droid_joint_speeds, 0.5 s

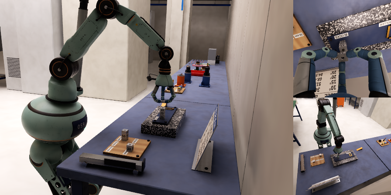R joints -12 24 99 -2 49 -31, 474 105 954, -1 0 -100, 71 71 -1, 25, tips 0 -22 133, 18 9 133, -17 9 133. Torso joints 266. Base. Camera 731 -1112 1298, -26 93 -25, 96 28 4

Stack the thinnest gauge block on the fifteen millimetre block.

[-0.01, 0.05, 0.01, 0.00, -0.06, 0.01, 0.93, 0.000, 0.000, 0.000, 0.000, 0.000, 0.000, 0.000, 0.000, 0.000, 0.000, 0.000, 0.000, 0.000]
